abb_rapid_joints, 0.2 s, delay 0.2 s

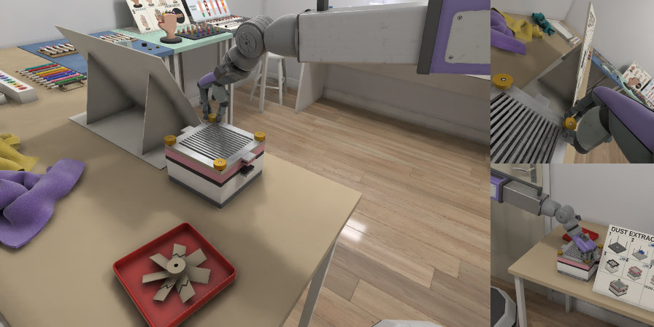R joints 2 80 165 -6 -43 11, 796 -25 876, 0 0 -100, 99 -16 -1, 15, tips 12 33 122, 25 61 123, 5 64 122, -8 29 70, -16 30 60. Torso joints 695. Base. Camera 392 517 1216, 40 -71 -58, -85 -52 5
MoveAbsJ [2.1,79.6,164.6,-6.2,-43.2,10.6], vmax, fine, tool0;
g_MoveTo 14.9;
Set_thumb [12.2,32.6,121.6];
Set_index [25.1,61.1,122.6];
Set_middle [5.2,63.9,122.4];
Set_ring [-8.0,28.6,69.6];
Set_little [-16.5,29.9,60.0];
Set_torso [694.6];
Set_base [0.0,0.0,0.0];

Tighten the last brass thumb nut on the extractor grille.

MoveAbsJ [-0.9,79.6,170.5,-21.7,-47.9,37.3], vmax, fine, tool0;
g_MoveTo 0.0;
Set_thumb [19.7,60.5,108.7];
Set_index [21.6,47.5,118.5];
Set_middle [5.1,50.6,116.5];
Set_ring [-8.0,27.7,65.6];
Set_little [-16.6,30.9,57.6];
